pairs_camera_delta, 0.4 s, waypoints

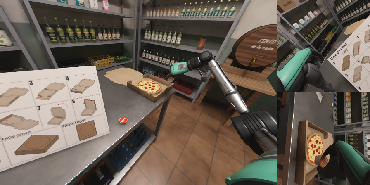R 220 -97 631, -7 30 95, -100 -1 -7, 19, tips 15 23 124, 15 69 125, 6 45 63, -10 42 56, -22 42 51. L -536 -14 108, -7 57 82, 6 82 -56, 72, tips 15 12 123, 15 -105 124, 6 -44 75, -10 -40 66, -21 -39 60. Base. Head -20 25. Camera 1255, 6 -81 -58

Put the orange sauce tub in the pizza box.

R: position x=-3 y=-2 z=+41 rotation rx=-1.5 ry=+26.9 rz=+18.9 grip=-14 thumb thumb_x=+1 thumb_y=+12 thumb_z=-3 index index_x=+2 index_y=-13 index_z=-3 ring ring_x=+0 ring_y=+0 ring_z=+0 little little_x=+1 little_y=-2 little_z=+0 | L: position x=+0 y=+0 z=+0 rotation rx=+0.2 ry=-0.5 rz=-0.1 grip=-1 thumb thumb_x=+0 thumb_y=+0 thumb_z=+0 middle middle_x=+0 middle_y=+0 middle_z=+0 ring ring_x=+0 ring_y=+0 ring_z=+0 little little_x=+0 little_y=+0 little_z=-1 | base forward=+0 left=+0 turn_left=+0.0
